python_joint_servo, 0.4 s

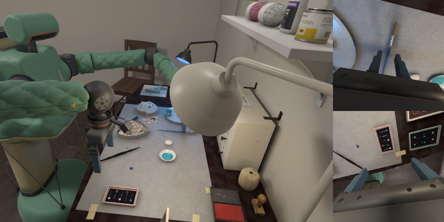R joints -4 115 12 124 114 -81 35, 557 -472 209, 0 0 -100, 0 -100 0, 110. L joints 97 23 -100 89 -84 83 -115, 831 -12 34, 0 0 -100, 0 -100 0, 32. Torso joints 450. Camera 764 -954 667, -3 87 -49, 100 7 6
right.servo_j([-0.075, 2.010, 0.202, 2.159, 1.996, -1.420, 0.618])
right.gripper.move(0.110)
left.servo_j([1.691, 0.410, -1.738, 1.557, -1.466, 1.446, -2.010])
left.gripper.move(0.032)
torso.move(0.450)

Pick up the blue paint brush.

left.servo_j([1.672, 0.409, -1.746, 1.556, -1.484, 1.430, -2.007])
